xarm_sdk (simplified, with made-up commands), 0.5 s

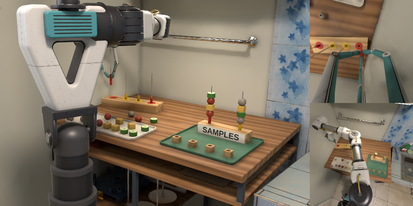R 659 -488 152, 0 0 -100, 100 3 0, 7, tips 0 -9 199, 10 5 199, -8 5 199. Base. Camera -958 381 501, 79 -56 -26, -57 -82 2
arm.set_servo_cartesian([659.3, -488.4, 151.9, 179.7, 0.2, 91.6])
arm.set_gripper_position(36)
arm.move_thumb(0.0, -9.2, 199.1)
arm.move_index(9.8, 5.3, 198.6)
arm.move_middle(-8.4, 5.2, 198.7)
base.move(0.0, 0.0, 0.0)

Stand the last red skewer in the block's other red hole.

arm.set_servo_cartesian([649.6, -497.9, 91.5, 179.8, 0.1, 91.6])
arm.set_gripper_position(0)
arm.move_thumb(0.0, -4.1, 197.6)
arm.move_index(-0.2, 0.4, 194.6)
arm.move_middle(1.6, 0.3, 194.8)
